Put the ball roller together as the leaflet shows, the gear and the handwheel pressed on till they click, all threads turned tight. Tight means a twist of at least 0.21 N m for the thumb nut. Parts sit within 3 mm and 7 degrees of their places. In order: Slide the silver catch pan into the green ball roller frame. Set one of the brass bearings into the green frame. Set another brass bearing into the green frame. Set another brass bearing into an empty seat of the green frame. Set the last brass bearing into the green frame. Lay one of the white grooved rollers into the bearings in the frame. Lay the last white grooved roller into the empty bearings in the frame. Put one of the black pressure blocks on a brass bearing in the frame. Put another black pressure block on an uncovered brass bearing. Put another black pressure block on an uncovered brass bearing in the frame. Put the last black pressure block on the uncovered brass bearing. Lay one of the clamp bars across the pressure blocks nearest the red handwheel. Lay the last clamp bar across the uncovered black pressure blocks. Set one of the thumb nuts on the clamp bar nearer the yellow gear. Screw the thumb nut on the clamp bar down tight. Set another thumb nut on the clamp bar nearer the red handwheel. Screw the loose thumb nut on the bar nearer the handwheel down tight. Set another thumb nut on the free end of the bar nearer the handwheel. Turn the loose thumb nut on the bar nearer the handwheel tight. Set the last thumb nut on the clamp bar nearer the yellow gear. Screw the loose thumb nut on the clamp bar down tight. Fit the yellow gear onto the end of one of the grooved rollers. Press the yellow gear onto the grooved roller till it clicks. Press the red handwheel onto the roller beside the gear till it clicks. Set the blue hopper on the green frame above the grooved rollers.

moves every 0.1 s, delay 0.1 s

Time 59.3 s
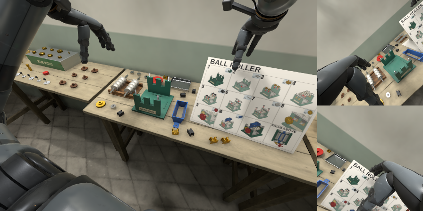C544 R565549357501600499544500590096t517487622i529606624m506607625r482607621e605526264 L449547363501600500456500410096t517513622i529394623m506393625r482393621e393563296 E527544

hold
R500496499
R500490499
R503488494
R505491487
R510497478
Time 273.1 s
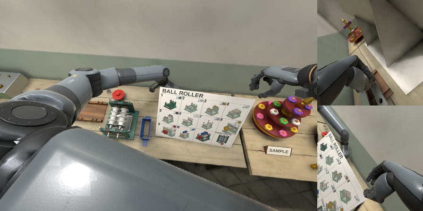C559 R594600325500600500469500595021t517528623i525566625m506565625r487540567e624577219 L523678365506600499403506522000t514458622i524452624m506456569r487460561e441587321 E522560

Lt505481493m500500497
Lt504490496i499510495m500500497r500499497
Lt503499499i500502499m500500497
Lt502500500i500500499
Lt502500500i500499500r500499500
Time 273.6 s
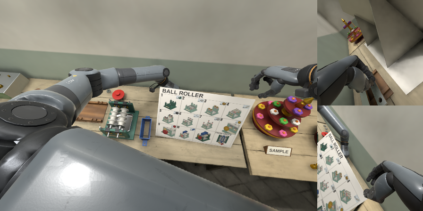C559 R594600325500600500469500595021t517528623i525566625m506565625r487540567e624577219 L523678365506600499403506522000t515460623i524451624m506456565r487459557e441587321 E522560

Lt501503500i500496501m500500503r500500504
Lt501507500i501491501m500501507r500502506
Lt501508501i501490501m500502508r500502507
Lm500500507r500500506
Li500497500
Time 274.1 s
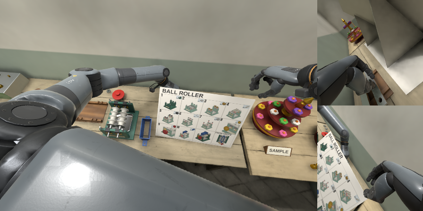C559 R594600325500600500469500595021t517528623i525566625m506565625r487540567e624577219 L523678365506600499403506522002t516467623i525440625m506458573r487460565e441587321 E522560

L500499500t500503500i500497500
L500496499r500500501
L500493498t500504500i500496500
L500490498t501503500
L500490500499498501500t501503500i500497499
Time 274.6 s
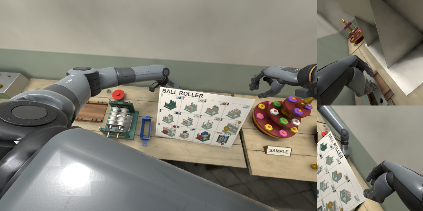C559 R594600325500600500469500595021t517528623i525566625m506565625r487540567e624577219 L523675364506600499403506522008t516471624i525436625m506456574r487460567e439586322 E522560

L502492503498494503500t501503500i500497500
L504496503497492504500t500503500i500497500
L504501502497492504500t500505500i500496500
L502503501498494503500
L501502501
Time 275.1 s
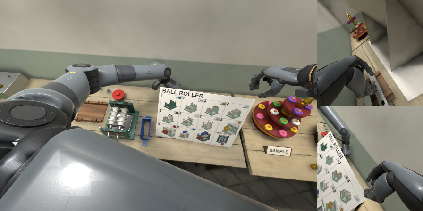C559 R594600325500600500469500595021t517528623i525566625m506565625r487540567e624577219 L524674365500600494400500509017t517477623i526431625m506456574r487460567e440584323 E522560

Lt500501500i500499500
hold
hold
Lt500501500i500497500m500500501
Lt500513502i502482500m500497511r500500504
Lt500534499i503466496m500478531r500494523
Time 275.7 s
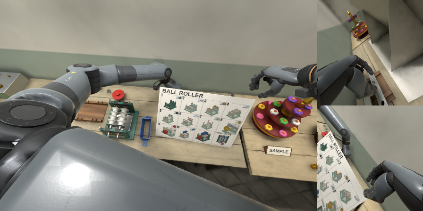C559 R594600325500600500469500595021t517528623i525566625m506565625r487540567e624577219 L524674365500600495400500509030t516484625i526421625m506455581r487460569e440584323 E522560

Lt500551488i505451486m500438538r497459546
Lt501545482i504458482m500424523r493420536
Lt501529483i503472485m500433501r493417512
hold
Lt499513490
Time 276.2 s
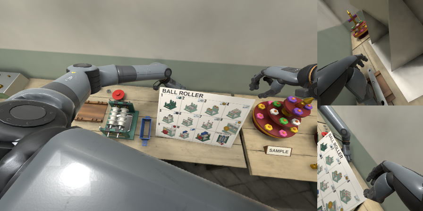C559 R594600325500600500469500595021t517528623i525566625m506565625r487540567e624577219 L524674365500600495400500509096t518530613i532371607m506373609r480375608e440584323 E522560

Li500499499r499494496
hold
hold
Lt500499501i500502502m500504502
Lt500493506i499509508m500525507r502516508
Lt500485512i498517514m500566498r505556508
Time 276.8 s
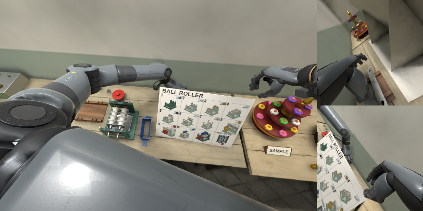C559 R594600325500600500469500595021t517528623i525566625m506565625r487540567e624577219 L524674365500600495400500509096t517533610i531375611m506385613r480378609e440584323 E522560

Lt500480513i498519514m500577475r507584480
Lt500484509i498517510m500558461r505570461
Lt500489505r502535457
Lt500495502m500507485
hold
